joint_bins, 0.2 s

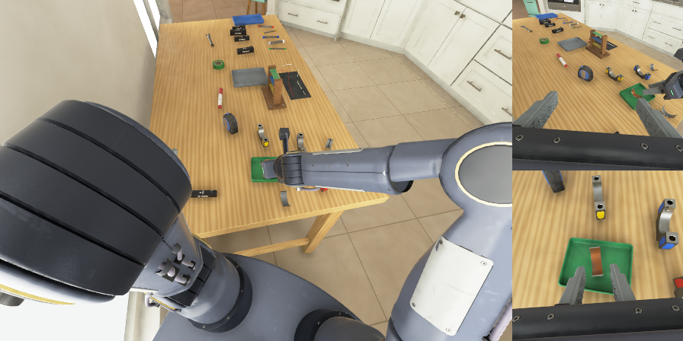R joints -35 46 12 108 87 -23 85, 447 149 75, 50 39 -77, 61 -79 0, 34. L joints 87 -30 -3 131 63 83 57, 253 385 267, 90 -12 -42, -14 -99 -2, 110. Torso joints 490. Camera 38 31 644, 53 23 -82, 41 -91 0

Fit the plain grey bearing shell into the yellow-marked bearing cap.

126 110 129 157 127 123 144 78 128 128 128 128 128 128 128 255 128
